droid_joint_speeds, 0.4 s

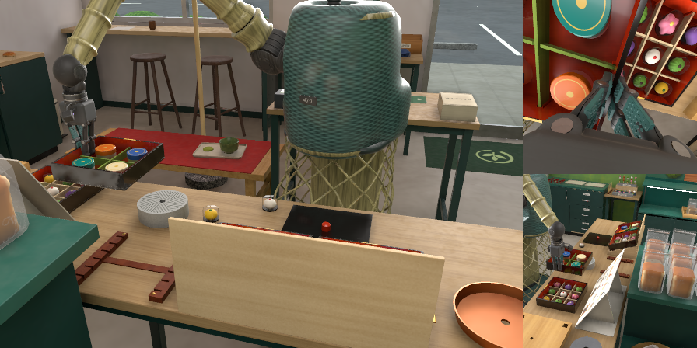R joints 143 25 -3 100 -27 -43 -16, 727 -447 980, -1 0 -100, 31 -95 -1, 6. Torso joints 639. Base. Camera 1440 684 1460, -74 -52 -42, -57 82 -1

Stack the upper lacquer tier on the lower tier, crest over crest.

[-0.17, -0.03, 0.07, -0.12, 0.03, 0.03, 0.00, 1.00, -0.002, 0.000, 0.000, 0.000]
